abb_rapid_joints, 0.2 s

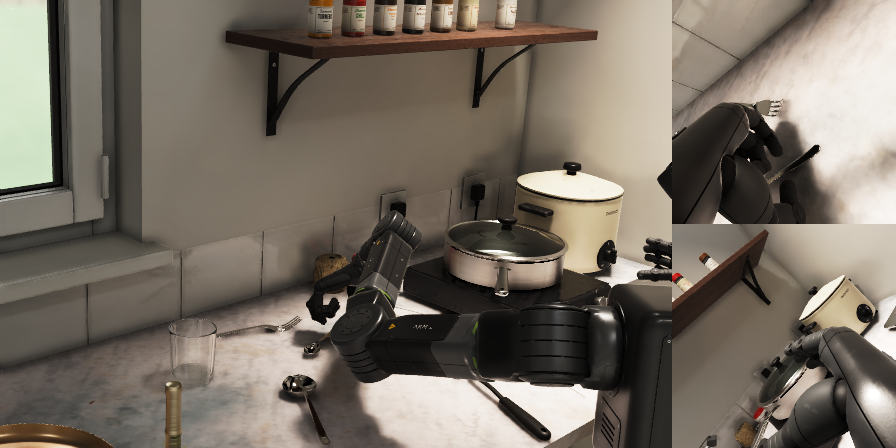R joints 27 18 -23 138 14 -49 100, 460 -28 223, 37 93 3, 91 -37 18, 96, tips 15 -12 123, 21 106 124, 4 106 125, -13 107 122, -28 104 102. L joints 66 47 -39 74 21 -110 66, 548 511 22, -20 6 -98, -33 -95 0, 14, tips 17 -26 107, 17 -68 108, 6 -43 75, -10 -40 66, -22 -39 59. Torso joints 220. Camera -1113 520 740, 96 0 -29, 2 -100 6
T_ROB_R: MoveAbsJ [27.5,18.4,-22.7,138.4,14.1,-49.5,100.0], vmax, fine, tool0;
T_ROB_R: g_MoveTo 96.0;
T_ROB_R: Set_thumb [14.9,-12.0,123.1];
T_ROB_R: Set_index [21.1,105.6,124.2];
T_ROB_R: Set_middle [3.9,106.3,125.3];
T_ROB_R: Set_ring [-12.6,106.7,121.6];
T_ROB_R: Set_little [-28.1,104.3,102.2];
T_ROB_L: MoveAbsJ [65.9,46.9,-39.5,74.3,20.8,-110.4,66.3], vmax, fine, tool0;
T_ROB_L: g_MoveTo 14.3;
T_ROB_L: Set_thumb [17.2,-26.3,106.5];
T_ROB_L: Set_index [17.0,-68.0,108.1];
T_ROB_L: Set_middle [6.0,-43.2,74.7];
T_ROB_L: Set_ring [-10.0,-40.2,66.2];
T_ROB_L: Set_little [-21.5,-39.3,59.4];
Set_torso [220.0];

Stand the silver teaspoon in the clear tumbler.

T_ROB_L: MoveAbsJ [65.1,47.3,-39.3,74.3,20.9,-109.7,66.4], vmax, fine, tool0;
T_ROB_L: g_MoveTo 13.9;
T_ROB_L: Set_thumb [16.9,-26.7,106.6];
T_ROB_L: Set_index [16.6,-68.0,108.1];
T_ROB_L: Set_middle [6.0,-43.9,74.4];
T_ROB_L: Set_ring [-10.1,-40.3,65.6];
T_ROB_L: Set_little [-21.3,-39.3,59.3];
